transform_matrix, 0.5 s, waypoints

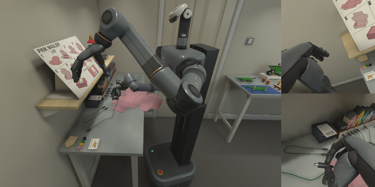R 482 -146 162, 37 24 -90, 36 -93 -10, 0, tips 17 33 108, 25 54 109, 6 45 64, -14 43 56. L 566 219 523, 0 0 -100, -100 4 0, 96, tips 17 13 122, 29 -106 123, 6 -107 125, -18 -107 121. Base. Camera 503 773 743, -21 -83 -51, -97 25 0
right matrix: 0.858 0.357 0.370 0.482 0.282 -0.928 0.242 -0.146 0.430 -0.103 -0.897 0.162; gripper: 0.000; thumb: 0.017 0.033 0.108; index: 0.025 0.054 0.109; middle: 0.006 0.045 0.064; ring: -0.014 0.043 0.056
left matrix: -0.038 -0.999 -0.002 0.566 -0.999 0.038 0.002 0.219 -0.002 0.002 -1.000 0.523; gripper: 0.096; thumb: 0.017 0.013 0.122; index: 0.029 -0.106 0.123; middle: 0.006 -0.107 0.125; ring: -0.018 -0.107 0.121
base: 0.000 0.000 0.000

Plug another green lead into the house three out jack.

right matrix: 0.836 0.422 0.351 0.491 0.343 -0.901 0.267 -0.109 0.429 -0.103 -0.897 0.162; thumb: 0.019 0.039 0.105; index: 0.024 0.048 0.106
left matrix: -0.029 -1.000 -0.002 0.563 -1.000 0.029 0.001 0.225 -0.001 0.002 -1.000 0.523
base: 0.000 0.000 -0.059
